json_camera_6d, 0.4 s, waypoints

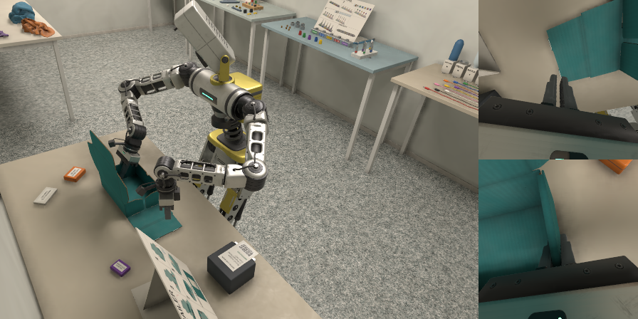R -514 66 1568, -43 87 24, -64 -48 60, 10. L -253 196 1293, -7 81 58, -15 -59 80, 8. Base. Camera 1030, 7 -81 -58
{"right": {"position": [-0.514, 0.066, 1.568], "rotation": [-0.634, -0.102, -0.767, -0.643, -0.481, 0.596], "gripper": 0.010}, "left": {"position": [-0.253, 0.196, 1.293], "rotation": [-0.987, 0.033, -0.158, -0.147, -0.587, 0.796], "gripper": 0.008}, "base": [0.000, 0.000, 0.000]}

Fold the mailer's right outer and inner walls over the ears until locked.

{"right": {"position": [-0.517, 0.070, 1.572], "rotation": [-0.629, -0.108, -0.770, -0.642, -0.486, 0.593], "gripper": 0.007}, "left": {"position": [-0.247, 0.230, 1.302], "rotation": [-0.803, 0.303, -0.513, -0.592, -0.505, 0.628], "gripper": 0.000}, "base": [0.000, 0.000, 0.000]}
